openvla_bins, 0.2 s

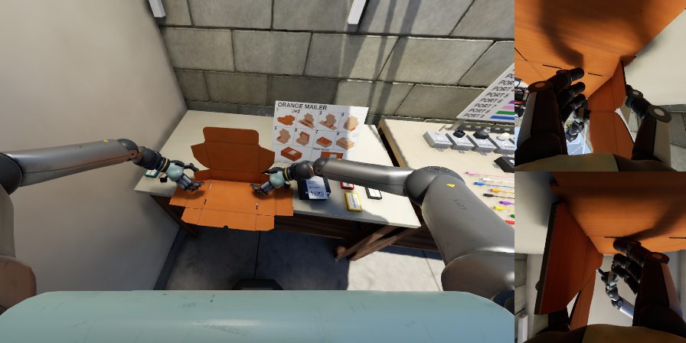R -3 49 797, -83 23 50, -10 83 -55, 40, tips 0 -30 145, 23 27 147, 0 28 147, -23 28 146. L -273 37 790, 65 39 65, -15 -77 62, 54, tips 0 41 145, 23 -32 147, 0 -31 147, -23 -31 147. Base. Head 0 52. Camera 1495, 0 -62 -79

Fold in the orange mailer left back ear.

128 128 128 128 128 128 51 128 128 128 128 129 127 128 128 128 128 128 128 136 141 118 128 119 122 95 128 127 127 128 130 127 128 131 127 128 131 127 128 128 128 128 128
